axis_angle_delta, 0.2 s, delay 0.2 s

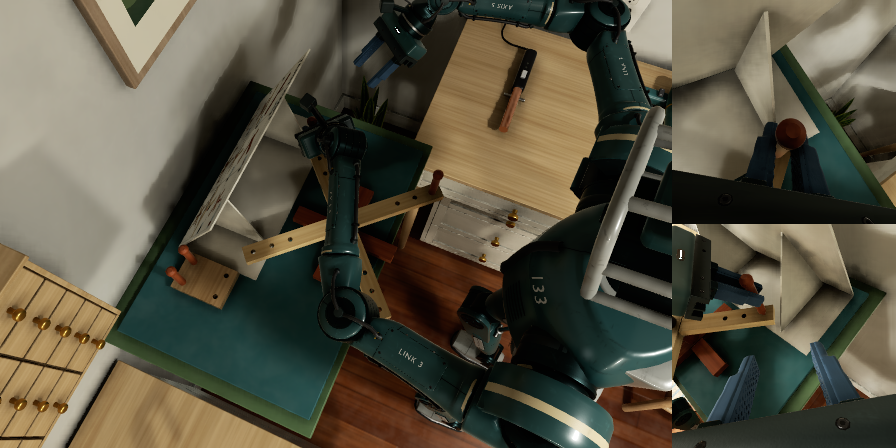R 568 -279 217, 43 61 -67, 82 -57 0, 51. L 622 -136 153, 59 -37 -71, -54 -84 -2, 15. Base. Camera 272 360 1117, 19 -32 -93, -87 -48 -2

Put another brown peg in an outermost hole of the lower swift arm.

right position: 0.0 0.0 0.0
left position: -0.2 0.2 0.0; gripper: 0.0
base: 0.0 0.0 0.0
